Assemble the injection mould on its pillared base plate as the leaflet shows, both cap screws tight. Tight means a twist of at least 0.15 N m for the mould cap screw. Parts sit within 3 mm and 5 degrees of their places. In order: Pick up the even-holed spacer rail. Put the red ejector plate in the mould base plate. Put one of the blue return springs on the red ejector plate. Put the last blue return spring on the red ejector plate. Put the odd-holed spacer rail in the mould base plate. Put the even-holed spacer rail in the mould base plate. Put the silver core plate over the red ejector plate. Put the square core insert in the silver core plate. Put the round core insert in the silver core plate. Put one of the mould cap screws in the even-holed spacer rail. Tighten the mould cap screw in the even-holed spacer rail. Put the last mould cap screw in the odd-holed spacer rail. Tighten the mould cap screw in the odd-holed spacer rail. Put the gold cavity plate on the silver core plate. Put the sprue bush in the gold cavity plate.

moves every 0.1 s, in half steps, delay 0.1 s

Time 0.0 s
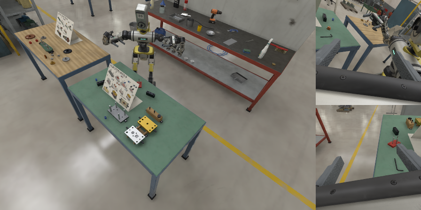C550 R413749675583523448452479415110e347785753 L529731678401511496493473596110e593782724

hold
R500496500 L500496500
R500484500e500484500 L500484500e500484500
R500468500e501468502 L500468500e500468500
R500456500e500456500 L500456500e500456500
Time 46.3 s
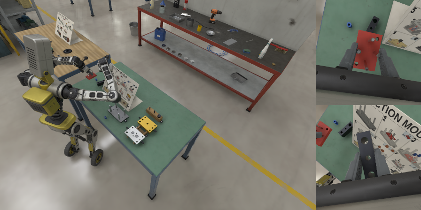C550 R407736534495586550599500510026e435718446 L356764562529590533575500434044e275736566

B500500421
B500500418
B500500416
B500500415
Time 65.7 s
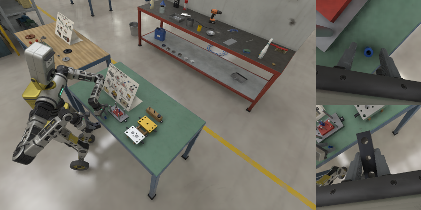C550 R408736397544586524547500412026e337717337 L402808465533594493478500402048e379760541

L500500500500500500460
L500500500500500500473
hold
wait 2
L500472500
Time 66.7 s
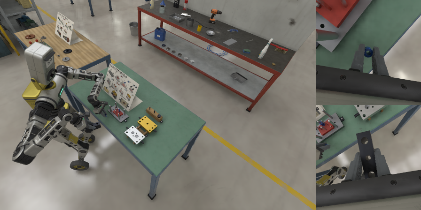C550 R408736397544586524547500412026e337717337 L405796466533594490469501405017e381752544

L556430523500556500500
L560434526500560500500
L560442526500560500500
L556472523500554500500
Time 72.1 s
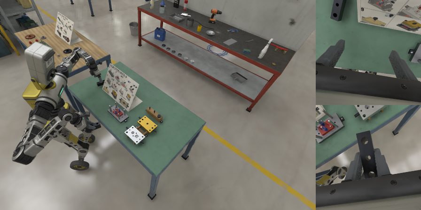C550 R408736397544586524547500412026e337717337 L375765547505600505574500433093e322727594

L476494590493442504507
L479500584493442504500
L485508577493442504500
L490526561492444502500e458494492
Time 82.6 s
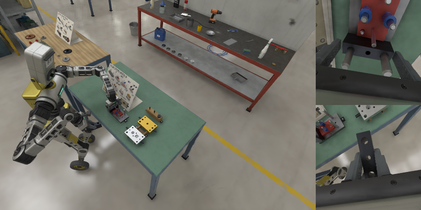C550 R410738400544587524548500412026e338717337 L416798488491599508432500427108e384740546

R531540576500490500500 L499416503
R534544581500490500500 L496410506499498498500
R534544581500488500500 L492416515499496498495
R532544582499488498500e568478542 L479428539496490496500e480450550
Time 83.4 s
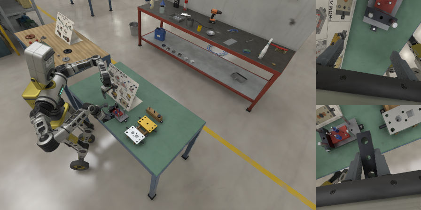C550 R424758433539587531561500421026e365709352 L408770503498600502443500418092e377724562

R534544581502488499500 L452480591492474488494
R535542583501490497500 L452478591493474486500
R535542583499490498500 L452480591495474485494
R534542581500490500500 L454482595496474487500
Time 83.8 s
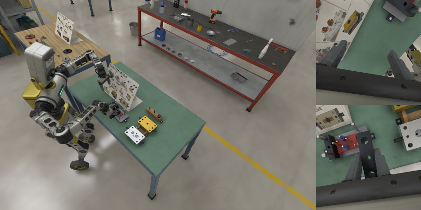C550 R432768451537587534567500426026e379711366 L398765523509600496460500408080e357724582

R534540577502490499500 L456486596496474487495
R528532564501490497500 L459490597495474485500
R521522546499492498500 L463494599496472484494
R512508523 L466500602499472485500
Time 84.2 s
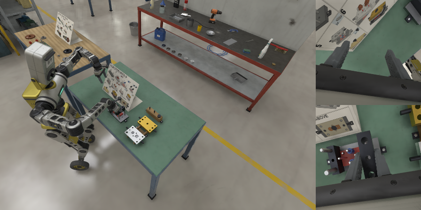C550 R439778466534587536573500431026e389716381 L389763543521598495479500402069e330725593

R504498507 L469504603499472485494
L473510603498472483500
L477516606500472482495e393504482
L482522607503472483500e411508478
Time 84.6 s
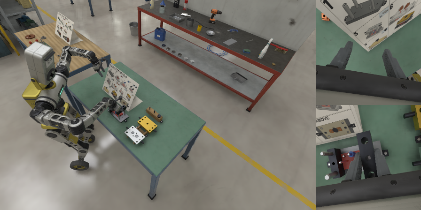C550 R439778468534587536573500432026e390718384 L383764566533594500500500400058e302725593

L486526606503472483495e428506478
L489530604503472483500e440502479
L492532600504474485497e458500483
L496530581503480487500e473502491
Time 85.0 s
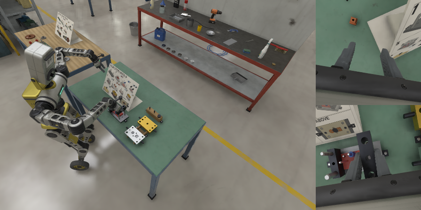C550 R440778468534587536573500432026e390717384 L381770588544589509521500402050e285726589

L497522557502486490500e486502494
L500510531502492495500e495500498
hold
L500500500
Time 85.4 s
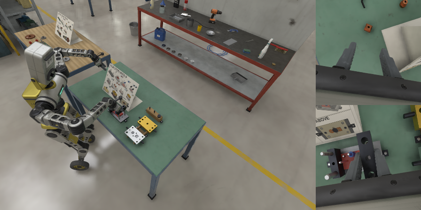C550 R440778468534587536573500432026e390717384 L380774599548587514529500404050e282726587

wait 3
L499500498
L501500497
hold
hold
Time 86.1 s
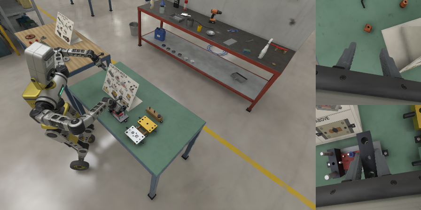C550 R440778468534587536573500432026e390718384 L380774599548587514529500404050e282726587

hold
R500504500502500499500
R501512502
R500518500
R500520500
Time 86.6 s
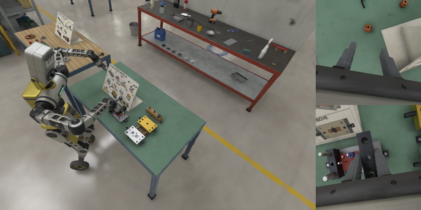C550 R440781469534586537573500432026e390719384 L380774598548587514529500404050e282726587

R499532498e504508507
R498542501
R498550501
R498552501
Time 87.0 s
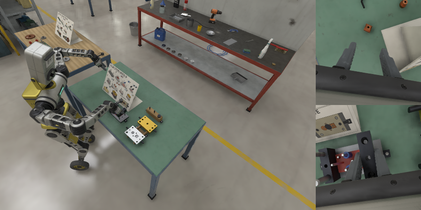C550 R440789469534586537573500432026e391721385 L380774599548587514529500404050e282726587

R499548498
R499540498
R499528498
R498514501
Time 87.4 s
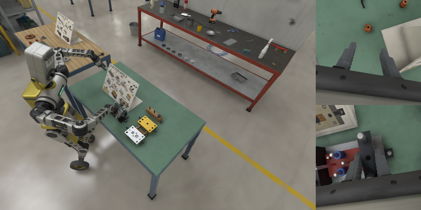C550 R440800468534586537573500432026e392727387 L380774598548587514529500404050e282726587

R498504501
hold
hold
R500496500
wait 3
R500500500500500500510
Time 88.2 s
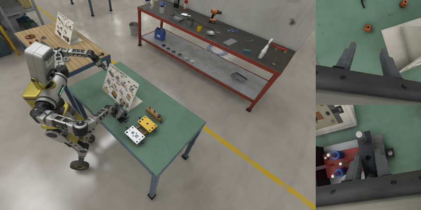C550 R440801469534587537573500432026e392729387 L380774598548587514529500404050e282726587

R500500500500500500507
hold
hold
hold
hold
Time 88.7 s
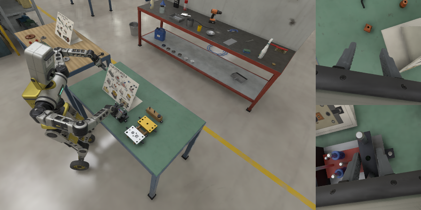C550 R440801469534586537573500432033e392729387 L380774598548587514529500404050e282726587

R500476500
R500448500
R500424500
R499416498500502500504
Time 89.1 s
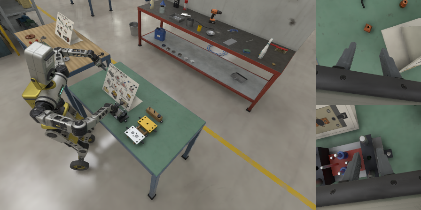C550 R440791469534586537573500432033e391724386 L380774598548587514529500404050e282726587

R508414489500510500500
R516422479500520500512
R533454459500538500500e493468490
R545490442501554502511e496480496
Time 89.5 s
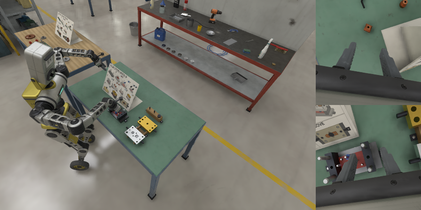C550 R442776465538586533565500424049e390717384 L380774599548587514529500404050e282726587

R549516433500560500500 L500500500
R549524433500560500511
R546528432500560500500
R546528432500560500511
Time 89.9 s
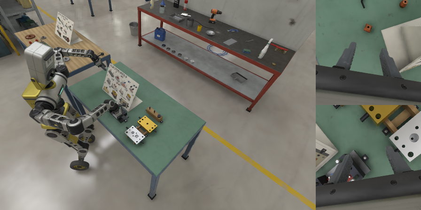C550 R453779451548586514527501404071e390716383 L380774598548587514529500404050e282726587

R545528433498562501500
R545528433498562501512
R545528433499560498500
R542530432499560498511e509514531
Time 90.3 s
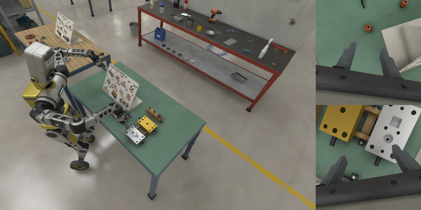C550 R462785437549587491482500402093e391719387 L380774599548587514529500404050e282726587

R540528433500560500500e513522538
R540524437500558500506e510526542
R531522446500548500500
R523518462500536500500
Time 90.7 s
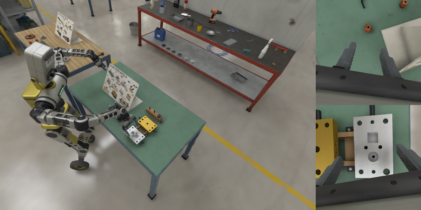C550 R472792421539587470439500421110e394725396 L380774598548587514529500404050e282727587

R514508479499520498500
hold
hold
hold
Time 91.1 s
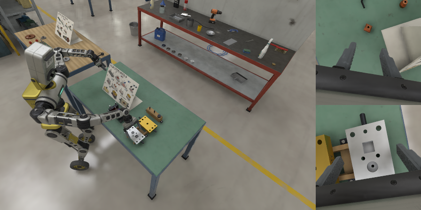C550 R473793419537586466432500427110e394727399 L380774599548587514529500404050e282727587

R499520498
R499540498
R497548499
R500540500
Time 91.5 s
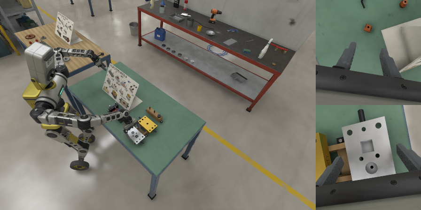C550 R473800418537586466432500427110e394731400 L380774599548587514529500404050e282727587

R500524500
hold
hold
R500500500501500502473
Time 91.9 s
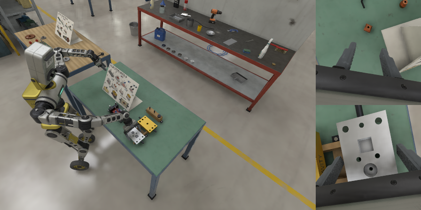C550 R473803418537586466432500427110e394733401 L380774599548587514529500404050e282727587

hold
hold
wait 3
R498476501
R497448504
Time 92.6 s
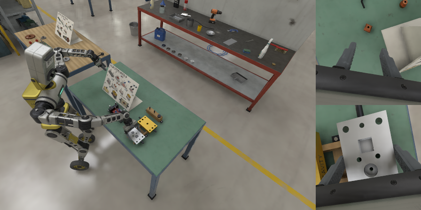C550 R473803418537587466432500427096e394733401 L380774599548587514529500404050e282727587

R493420508499500498500
R477410516
R455420531
R437436545
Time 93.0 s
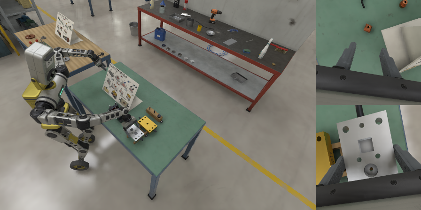C550 R471790420537587466432500426096e394725397 L380774598548587514529500404050e282727587

R422458555
R415472558
R412482562
R412484562
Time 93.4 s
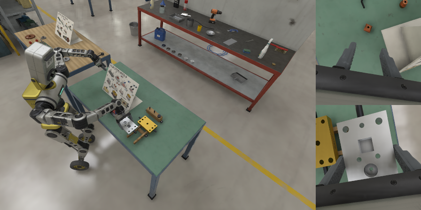C550 R453781432537587466432500426096e393716394 L380774598548587514529500404050e282727587

R411484563
R411484563e502480526
R411484563e503482532
R412486562e503484541
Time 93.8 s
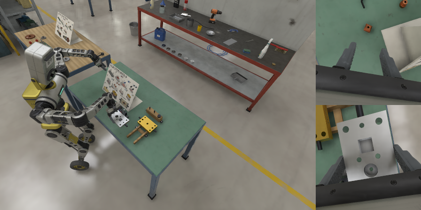C550 R434778445537587466432500426096e393712398 L380774599548587514529500404050e282726587

R412492562
R418496559
R436510546
R458522528
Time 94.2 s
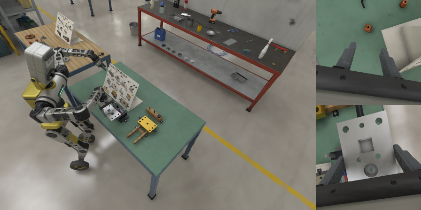C550 R419777457537587466432500426096e393711406 L380774599548587514529500404050e282726587

R481518512
R493504504
hold
hold
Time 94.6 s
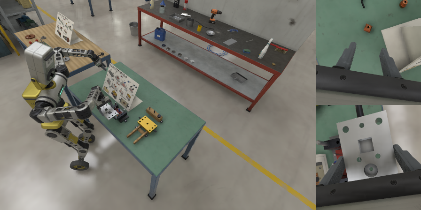C550 R413781460537587466432500426096e394713410 L380774598548587514529500404050e282726587

R519498520
R538500541
R551500557
R555500564
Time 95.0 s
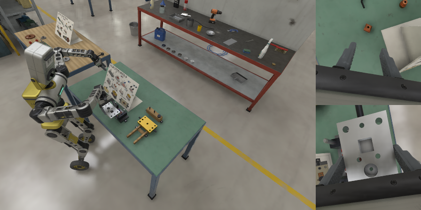C550 R418782466536587466432499427096e394714414 L380774598548587514529500404050e282726587

R551500557
R538500546
R521496525
hold
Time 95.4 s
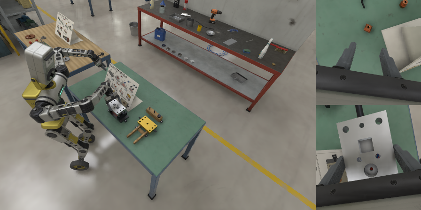C550 R428782477536587466432500427096e393718426 L380774599548587514529500404050e282726587

hold
hold
R500504500
R500514500499500498500
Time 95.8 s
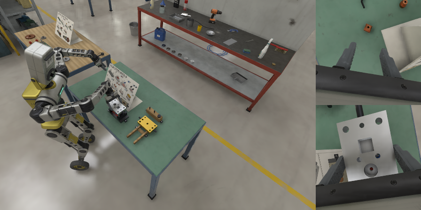C550 R429782477537587466432500426096e392718427 L380774599548587514529500404050e282726587

R500522500
R498526501
R500536500
R498542501
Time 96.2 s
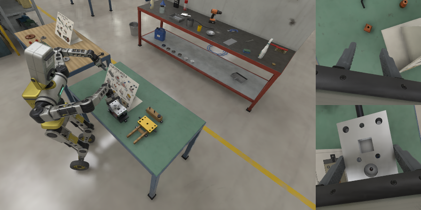C550 R429790477537586466432500426096e393722428 L380774599548587514529500404050e282726587

R498532501
R498516501
R500504500
hold
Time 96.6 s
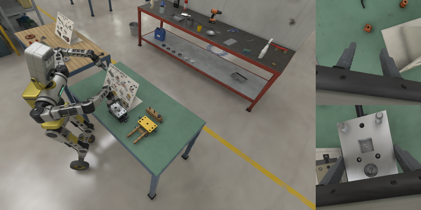C550 R429795477537586466432500426096e392725429 L380774599548587514529500404050e282726587

hold
R500496500
hold
hold
hold
R498496501
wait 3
R500500500500500500512
hold
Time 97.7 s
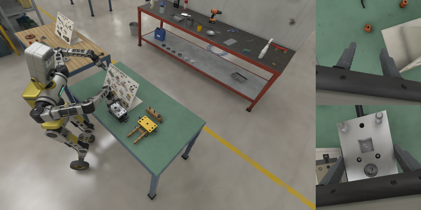C550 R429795477537586466432500426096e392725429 L380774599548587514529500404050e282726587

hold
hold
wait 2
R500480500 L516516505502502499500
R500456500 L534536510501504497500
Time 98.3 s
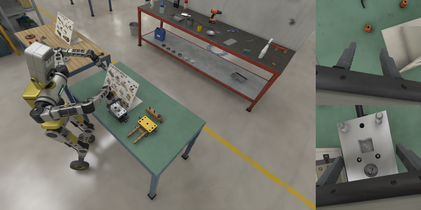C550 R429794477537586466432500426108e392724429 L381774599548587515529500404050e283726587

R501434497 L552556514500508496500
R499426494500498500493 L560566517502510495500
R500426478500492500500 L563572518504510494500
R497436459501482502486 L561570519503510492500
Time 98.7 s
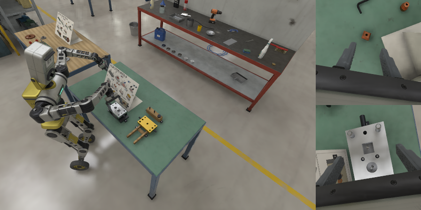C550 R429782476538586466433501426103e393718426 L390785601551585512524500403050e291726591

R496458435500474500500 L547558514502508495500
R495482418500470500489 L531542509500506496500
R494498411498466501500 L515522504
R494502411498466501488
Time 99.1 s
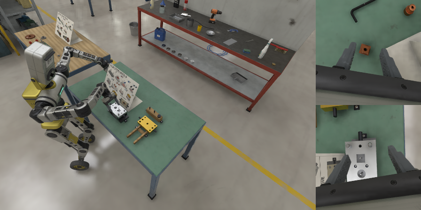C550 R428773461544586475449501414078e393709402 L401798604555583510518500402050e304727594

R494504411500466500500
R494504411500466500489
R492502412498466501500
R493502414498466501489e445500391
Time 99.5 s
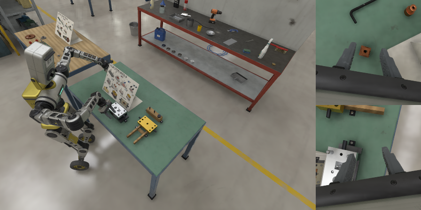C550 R426773445549586486470501404055e388709383 L401798604555583510518500402050e304727594

R493502414500466500500e434502395
R492504417500468500494
R493504432501472502500
R496502453498480501500
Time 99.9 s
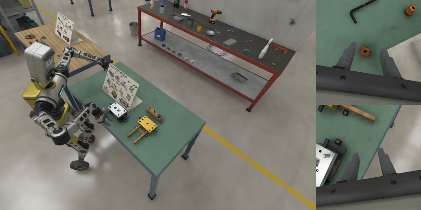C550 R424774426551586498495500400038e375711360 L401798604555583510518500402050e304727594

R498500474498490501500
hold
hold
hold
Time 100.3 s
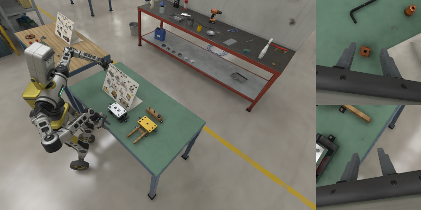C550 R424774420550587503505500400038e368713353 L401798605555583510518500402050e303727594

L501504502500506500500
L502512504502510499500
L504524503503512501500
L504530503501510502500
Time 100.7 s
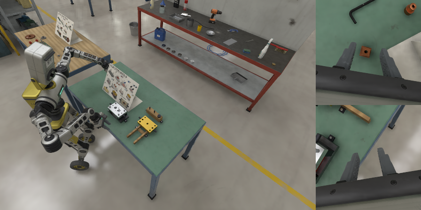C550 R424774420550587502505500400038e368713353 L401799605556583508514500401050e304727594

L503530501500506500500
L498528501
L500516500
hold
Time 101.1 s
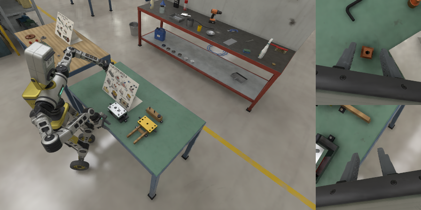C550 R424774420550587502505500400038e368713353 L402806605556583506510501400050e307728594

L500500500
L498500501500500500460
L498500501500500500460
L500500500500500500468
